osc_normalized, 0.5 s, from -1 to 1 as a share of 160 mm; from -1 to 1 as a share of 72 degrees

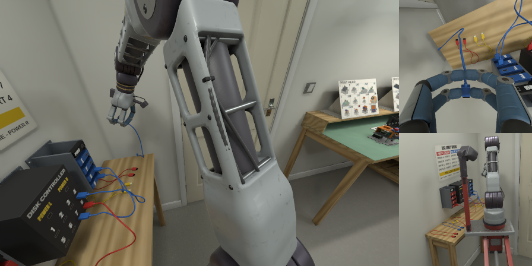R 900 33 1141, 25 26 -93, -71 71 0, 0, tips 18 -6 130, 18 5 130, -18 14 130, -18 -14 130. Base. Camera 276 132 1414, 65 -56 -51, -65 -76 0

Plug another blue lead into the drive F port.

[-0.408, -0.071, -0.325, -0.123, 0.091, 0.151, 1.00, 0.000, 0.000, 0.000, 0.000, 0.000, 0.000, 0.000, 0.000, 0.000, 0.000, 0.000, 0.000, 0.000, 0.000, 0.000]
